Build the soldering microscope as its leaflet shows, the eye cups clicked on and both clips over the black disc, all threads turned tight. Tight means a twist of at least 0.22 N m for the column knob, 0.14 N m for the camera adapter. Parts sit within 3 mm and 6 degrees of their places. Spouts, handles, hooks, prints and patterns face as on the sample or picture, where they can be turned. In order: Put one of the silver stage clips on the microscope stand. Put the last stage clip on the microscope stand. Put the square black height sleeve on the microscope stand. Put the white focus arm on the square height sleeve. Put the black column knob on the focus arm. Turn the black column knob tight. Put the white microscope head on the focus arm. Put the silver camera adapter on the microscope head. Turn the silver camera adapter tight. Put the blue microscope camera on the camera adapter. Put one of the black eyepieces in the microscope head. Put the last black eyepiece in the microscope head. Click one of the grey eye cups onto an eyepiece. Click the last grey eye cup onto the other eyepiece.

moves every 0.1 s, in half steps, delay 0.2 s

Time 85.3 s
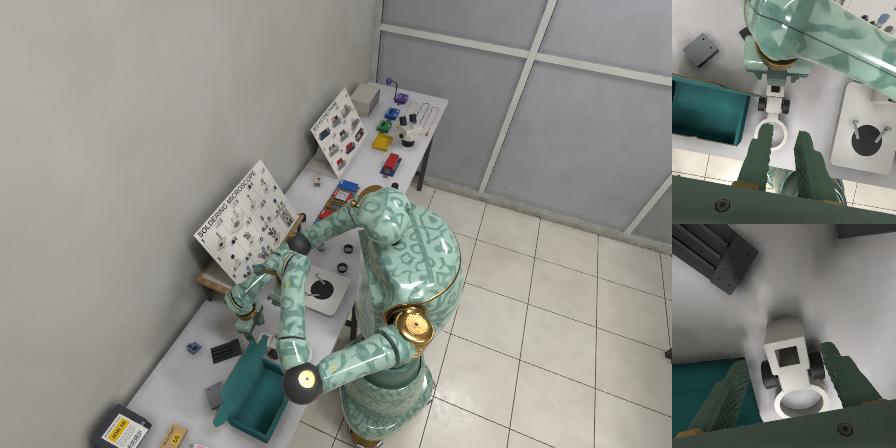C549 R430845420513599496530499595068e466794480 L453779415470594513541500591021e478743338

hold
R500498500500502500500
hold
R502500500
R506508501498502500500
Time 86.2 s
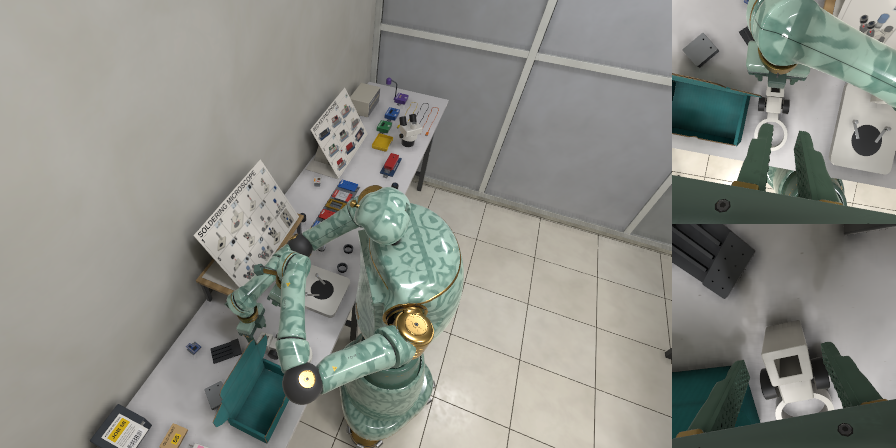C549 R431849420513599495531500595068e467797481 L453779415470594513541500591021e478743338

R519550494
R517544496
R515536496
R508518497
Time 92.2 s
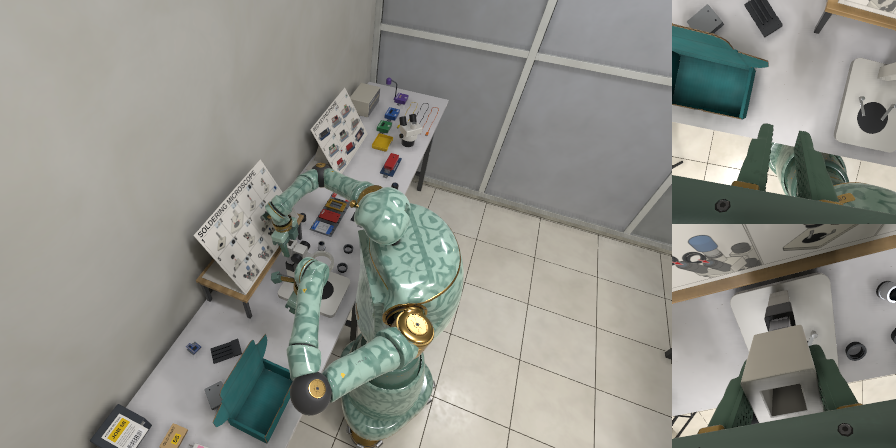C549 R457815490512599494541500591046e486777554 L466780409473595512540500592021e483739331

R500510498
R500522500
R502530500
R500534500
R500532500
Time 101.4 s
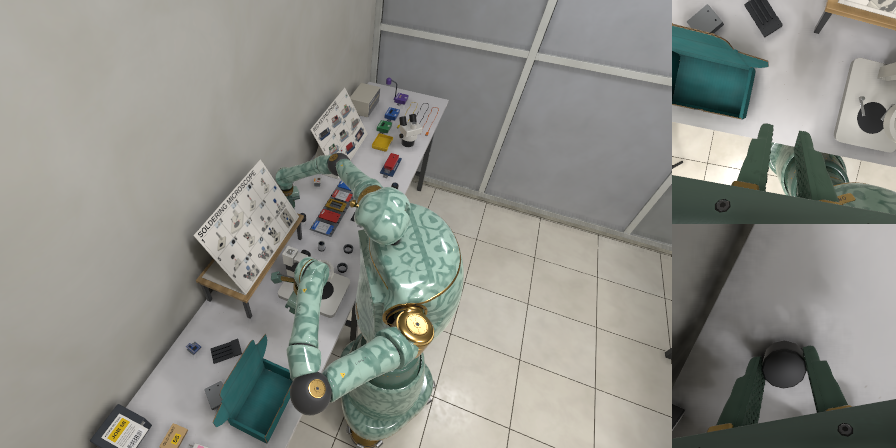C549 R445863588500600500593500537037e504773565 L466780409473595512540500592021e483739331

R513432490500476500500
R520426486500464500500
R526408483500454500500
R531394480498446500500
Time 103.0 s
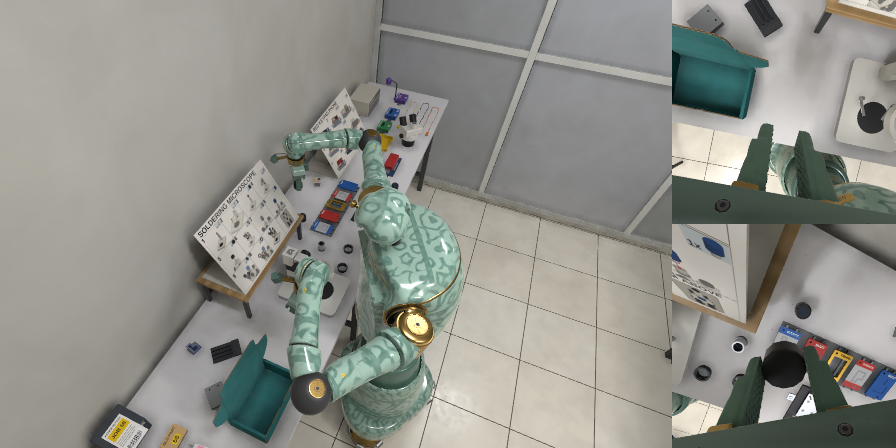C549 R461798557499600502472498596037e533750572 L466780409473595512540500592021e483739331

R495518380498440500500
R495518378498438500500
R495518378498438500500
R495518380498440498500e405530472
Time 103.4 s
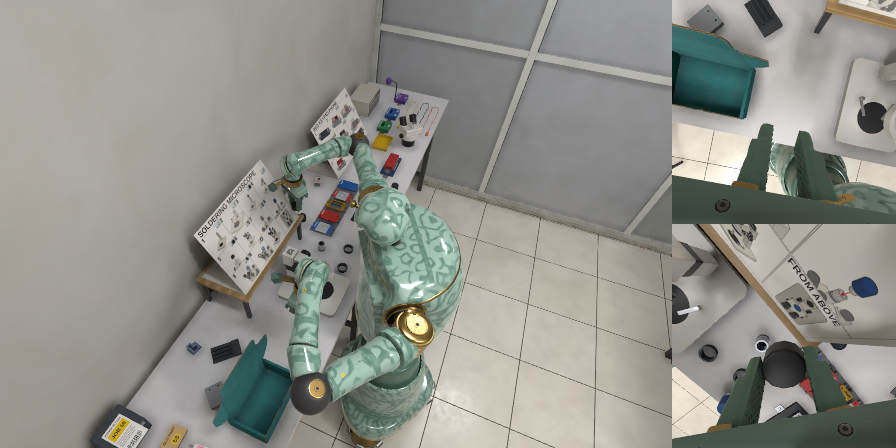C549 R460801531499600502432498573037e521754572 L466780409473595512540500592021e483739331

R494516386498444498500
R495514393498446500500
R497514413498456500500
R498510433500466500500
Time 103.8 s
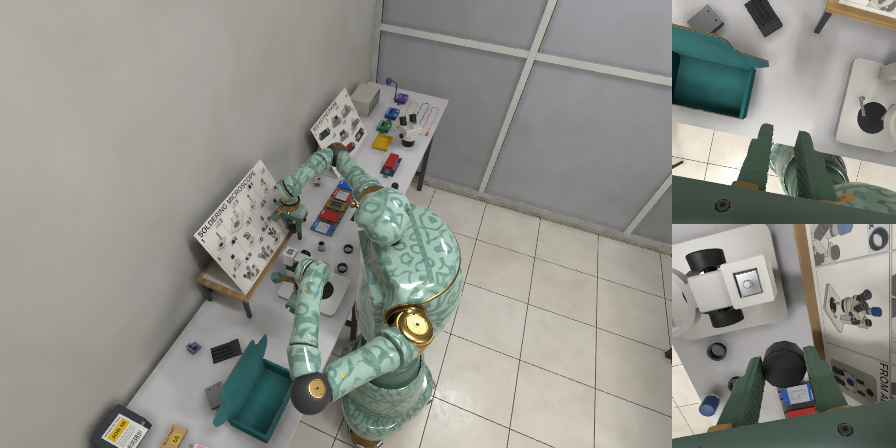C549 R459805505500600501407500536037e501761566 L466780409473595512540500592021e483739331

R499504462500482500500
hold
R502500500498500502500
hold
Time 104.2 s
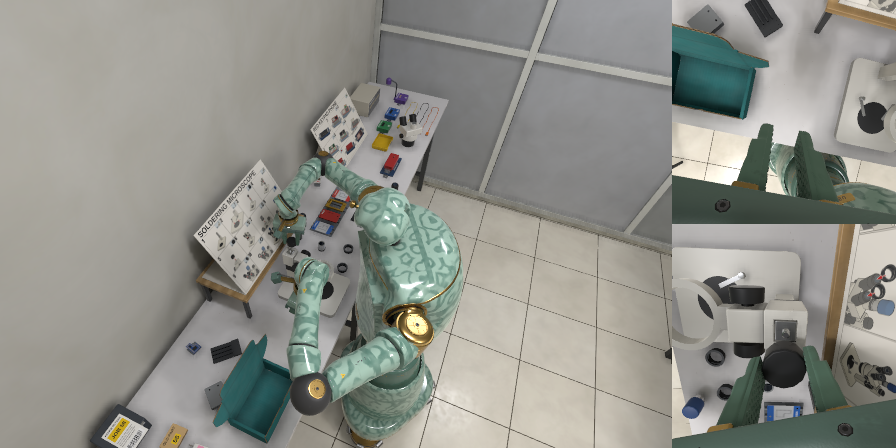C549 R458807493500600501401500516037e488765558 L466780409473595512540500592021e483739331

hold
R500498500
hold
R498502498
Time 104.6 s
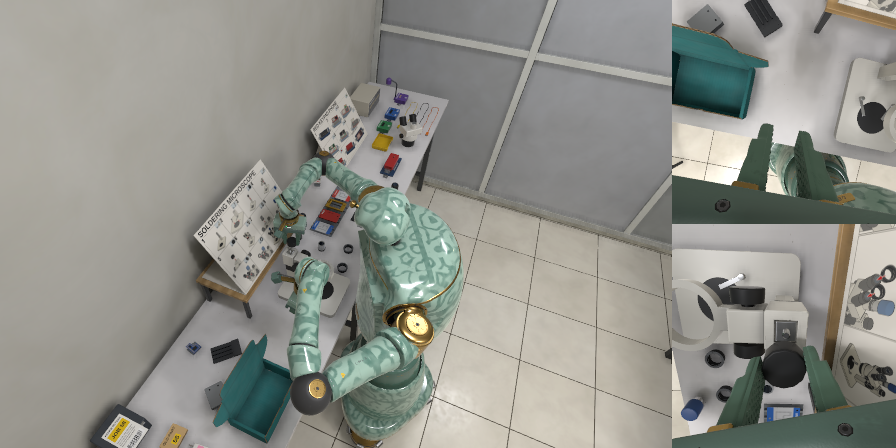C549 R458807493499600500401499516037e488765558 L466780409473595512540500592021e483739331

R495510491
R494516485498500500500
R492516485
R493516489
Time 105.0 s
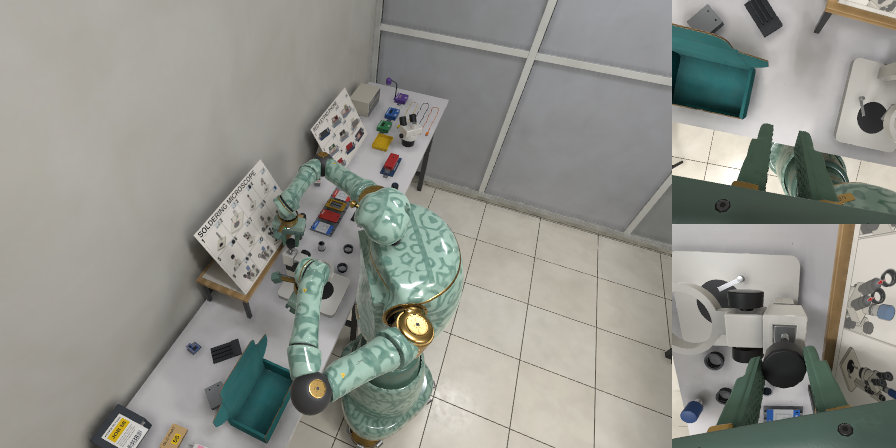C549 R457809492499600500401499516037e487766557 L466780409473595512540500592021e483739331

R497516494
R500514498
R502512500
R502510500
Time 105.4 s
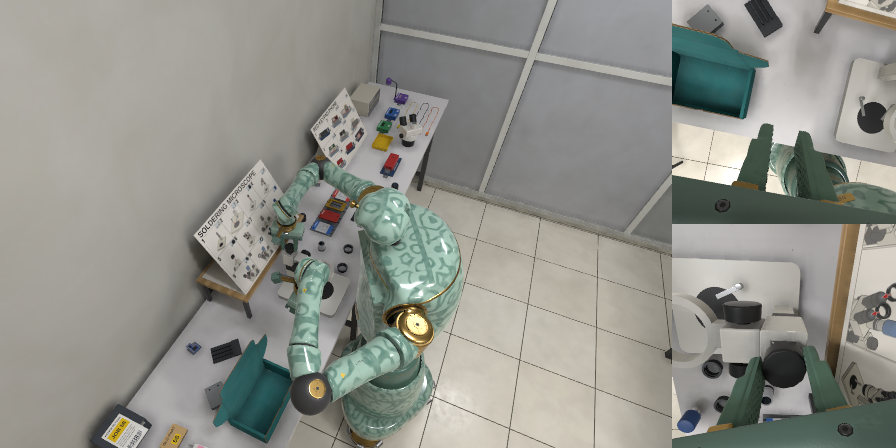C549 R456813490500600499401500516037e486769556 L466780409473595512540500592021e483739331

hold
hold
hold
R500502500500546500500
R500502500498592500500
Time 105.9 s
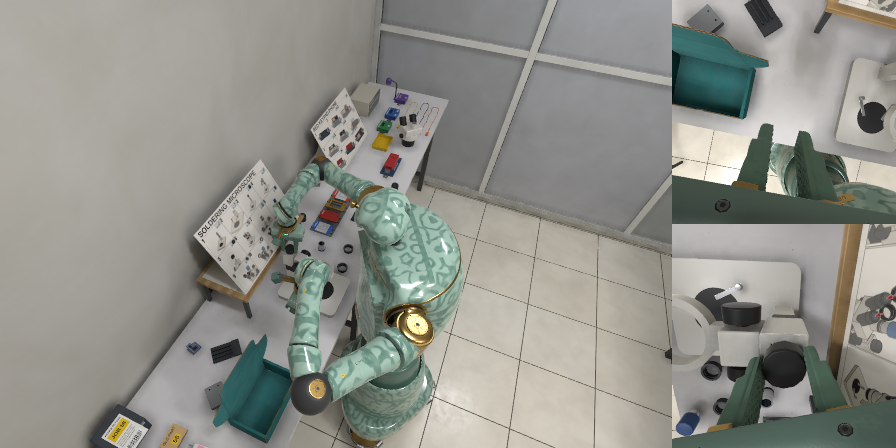C549 R456814490500600499401500516037e486770556 L466780409473595512540500592021e483739331

R500502500498608500500
R502502500498608500500
R502502500498610500500
R502502500498610498500
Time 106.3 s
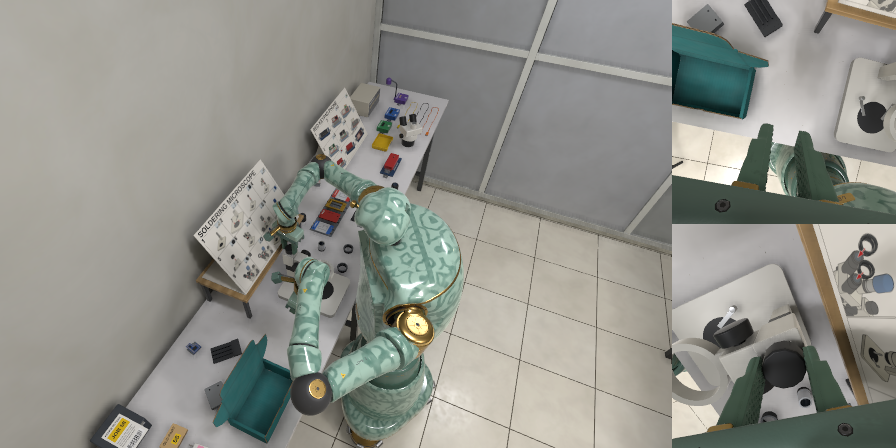C549 R456814490499600499424500564037e486767556 L466780409473595512540500592021e483739331

R502502500498612498500
R502502500496610500500
R502502500496610500500
R502502498496612500500
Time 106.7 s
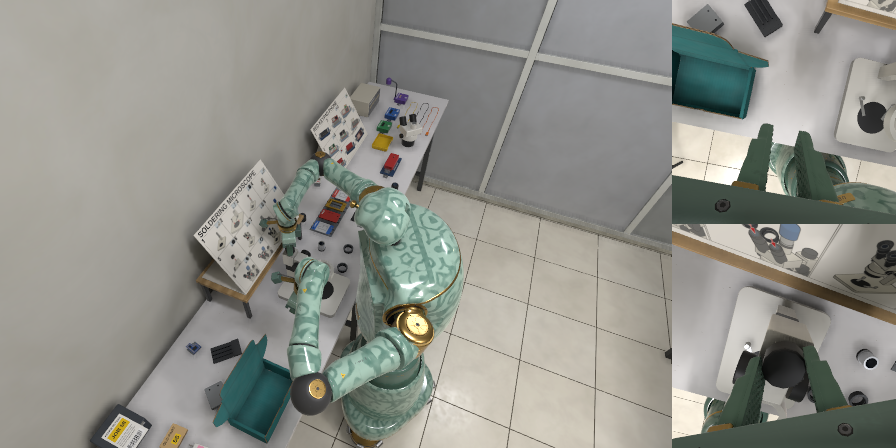C549 R456814490499600500496500600037e485764556 L466780409473595512540500592021e483739331

R502502498496612500500
R502502498494610499500
R502502498496610501500
R502502498496610501500
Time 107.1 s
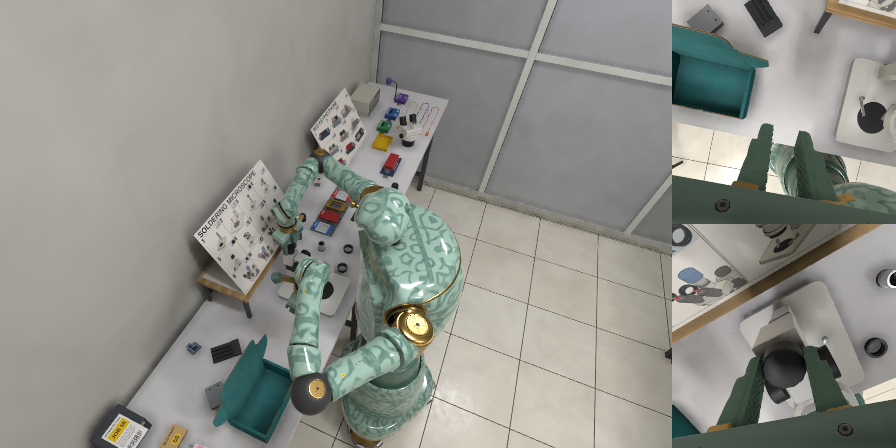C549 R456814490500600501571500570037e485761556 L466780409473595512540500592021e483739331

R500502498496612501500
R500502498498612502500
R500502498498612500500
R500502498498610500500
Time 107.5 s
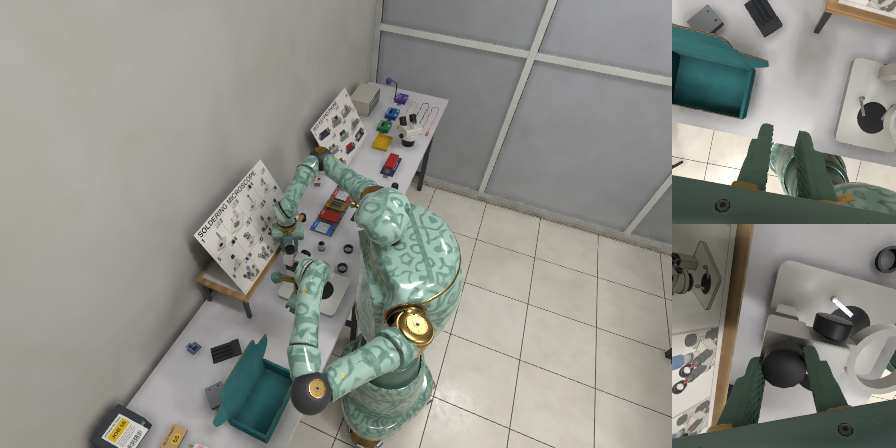C549 R456814490500600500600500495037e486758557 L466780409473595512540500592021e483739331

R500502498498610500500
R500502498498610500500
R500502498498610500500
R500502500498612500500
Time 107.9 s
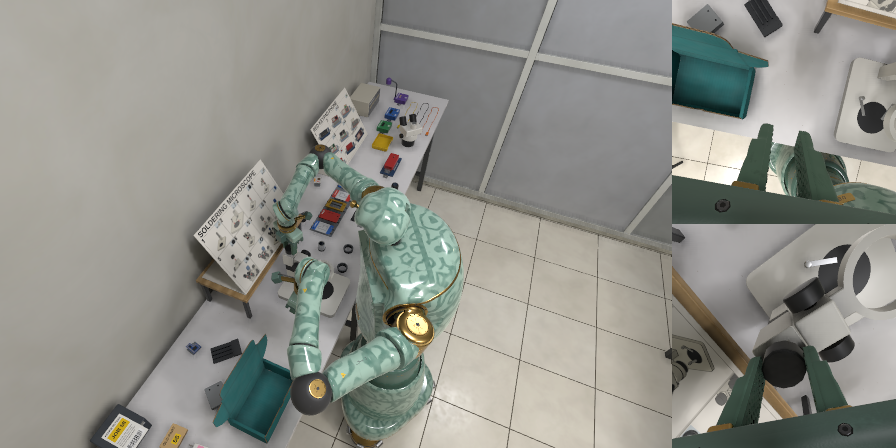C549 R456814490500600500563500422037e485756557 L466780409473595512540500592021e483739331

R500502500498612500500
R500502500498610500500e500482498
R500502500496612501500
R500502500496608501500
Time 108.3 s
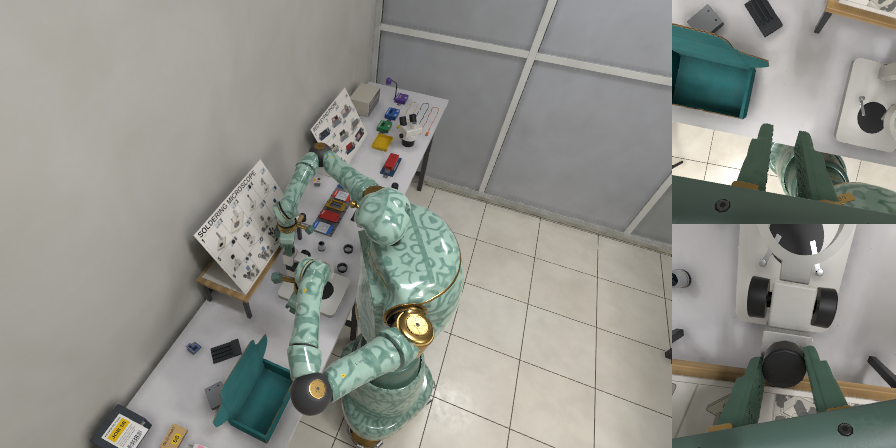C549 R456814490500600500486500401037e485753556 L466780409473595512540500592021e483739331

R500502500498592500500
R500502500498570502500
R500502500498540502500
hold
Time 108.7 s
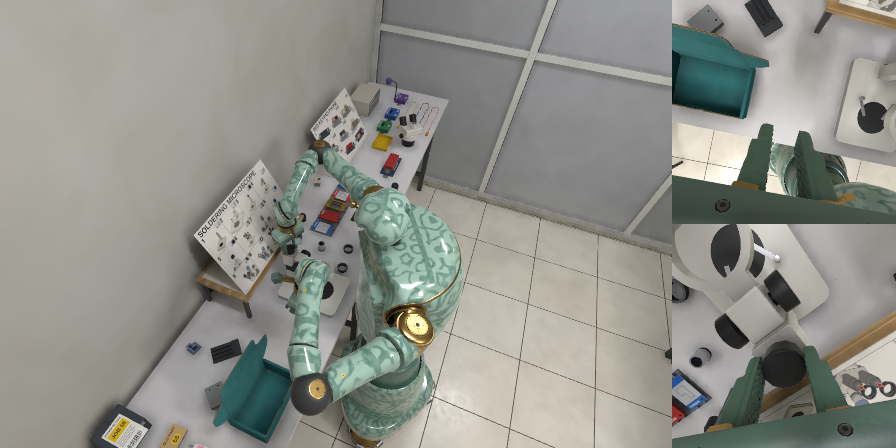C549 R456814490500600500420500440037e485750556 L466780409473595512540500592021e483739331

hold
R500500500500500500500
hold
hold
hold
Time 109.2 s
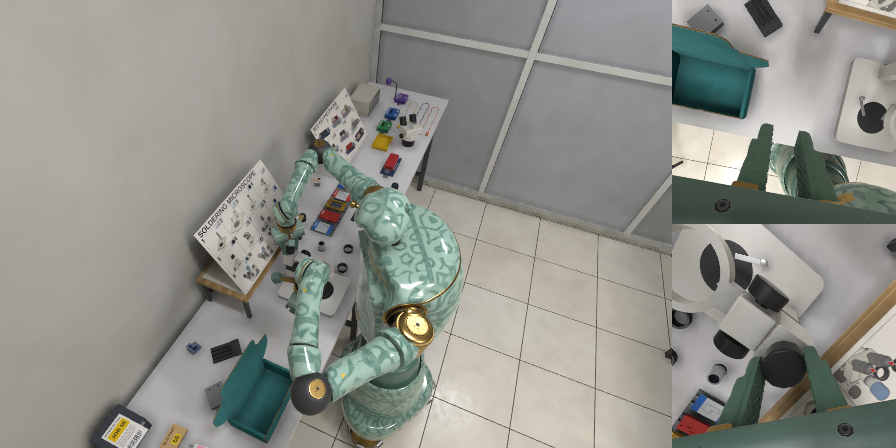C549 R456814490500600500411500455037e485749556 L466780409473595512540500592021e483739331

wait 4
R500500500500500500512
hold
R500500500498500502500
hold
hold
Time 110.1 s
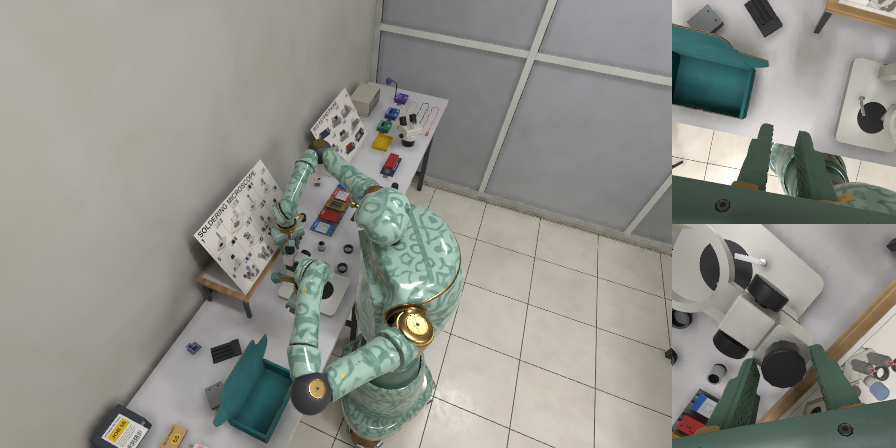C549 R456815490500600500411500455049e485749556 L466780409473595512540500592021e483739331

R502500500500472500500
R502500500500426500500
R500498500500398500500
R500498500502390502500
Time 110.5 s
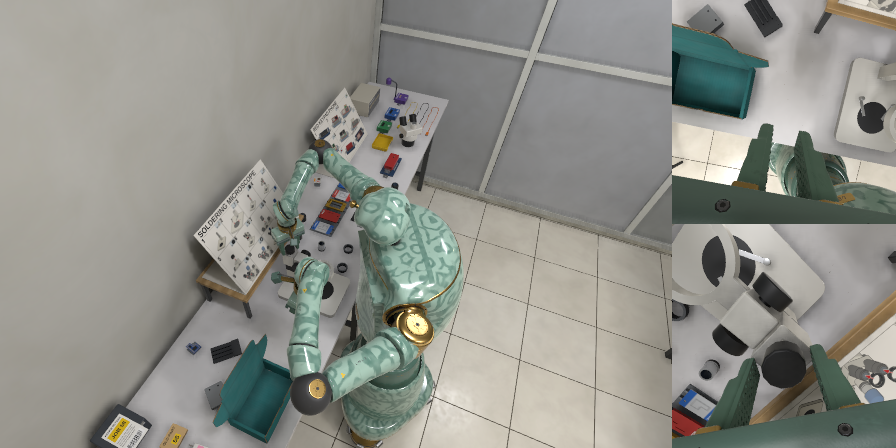C549 R456815490500600499419499441049e485750556 L466780409473595512540500592021e483739331

R500500500502390502500
R502500500502388500500
R502500500500388500500
R500500500500388500500
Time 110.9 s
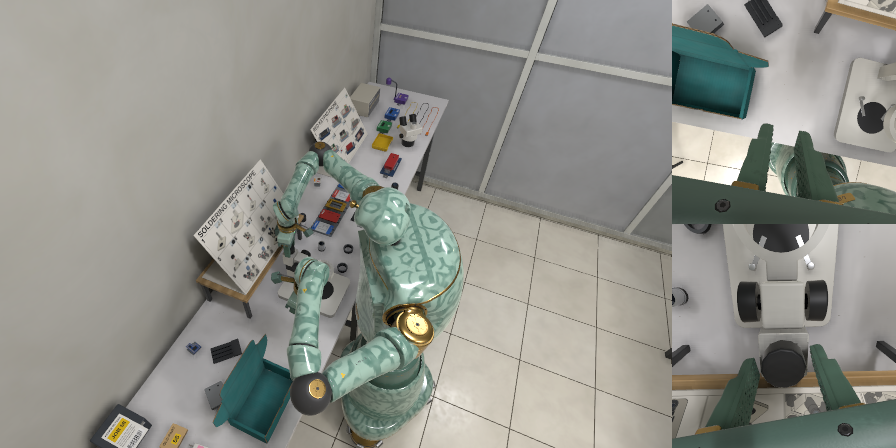C549 R456815490499600499489499401049e485753556 L466780409473595512540500592021e483739331

R500500500502390502500
R500498500502388502500
R502498500502390500500
R500500500502388500500
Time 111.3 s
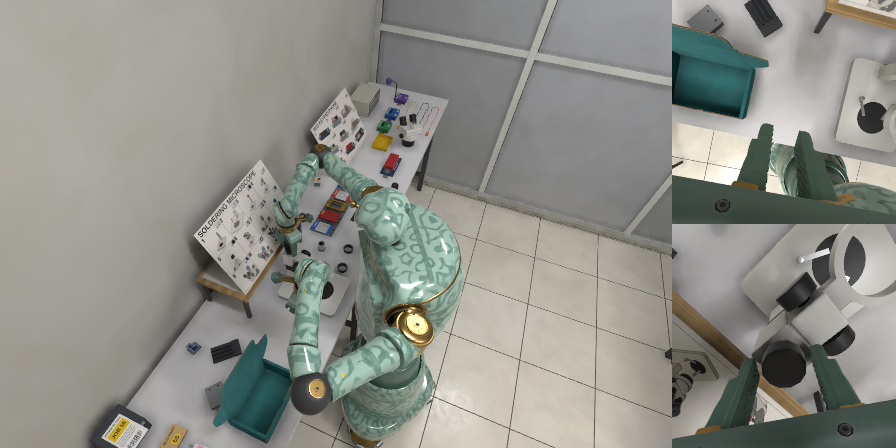C549 R456815490499600499568500426049e486756557 L466780409473595512540500592021e483739331

R500500498500388500500
R502500500500388502500
R502500500502390502500
R500498500502390502500
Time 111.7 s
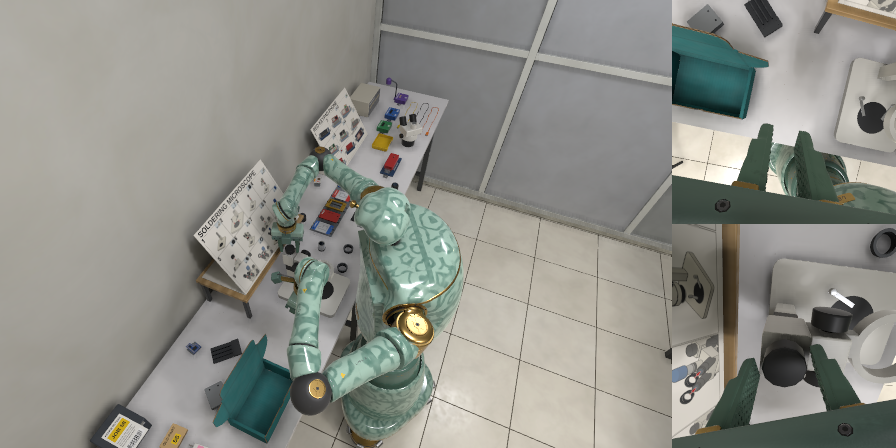C549 R456815490500600499600500503049e485759557 L466780409473595512540500592021e483739331

R500498500500390500500
R500500500502390500500
R502500500502390502500
R502500500500388502500
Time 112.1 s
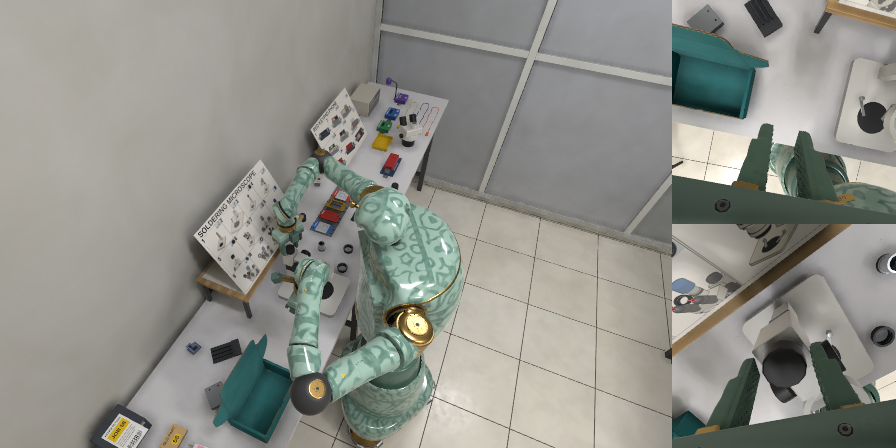C549 R456815490500600499565501576049e486762557 L466780409473595512540500592021e483739331

R500500500500388500500
R500500500502390500500
R502500500502390502500e500508498
R502498500500388502500
